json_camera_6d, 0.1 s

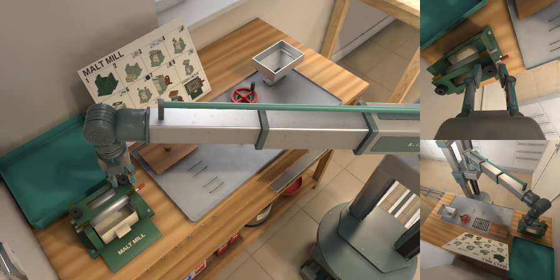R -236 105 937, 1 61 79, 96 -22 16, 36. Base. Camera 970, -1 -61 -79
{"arm": {"position": [-0.236, 0.105, 0.937], "rotation": [-0.274, -0.763, 0.586, 0.962, -0.223, 0.159], "gripper": 0.036}, "base": [0.000, 0.000, 0.000]}

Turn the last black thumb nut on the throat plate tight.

{"arm": {"position": [-0.235, 0.105, 0.937], "rotation": [-0.823, -0.446, 0.351, 0.568, -0.657, 0.496], "gripper": 0.036}, "base": [0.000, 0.000, 0.000]}
